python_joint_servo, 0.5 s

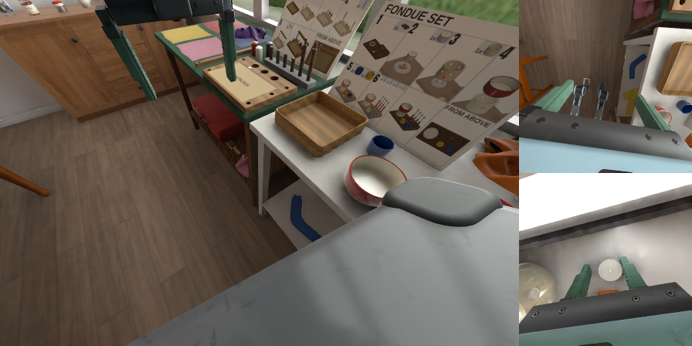R joints 90 103 -76 46 105 -70 24, 198 -896 17, 4 -19 -98, -99 -17 0, 53. L joints 154 0 -90 68 -62 101 -109, 496 -55 255, 0 0 -100, 0 -100 0, 110. Torso joints 282. Base. Head -26 54. Camera 217 -32 382, 52 -25 -81, -43 -90 0
right.servo_j([1.579, 1.796, -1.334, 0.801, 1.832, -1.229, 0.413])
right.gripper.move(0.053)
left.servo_j([2.694, -0.007, -1.565, 1.186, -1.087, 1.758, -1.900])
left.gripper.move(0.110)
torso.move(0.282)
base.move(0.000, 0.000, 0.000)
head.move(-0.449, 0.949)

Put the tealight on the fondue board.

right.gripper.move(0.043)
head.move(-0.448, 0.948)
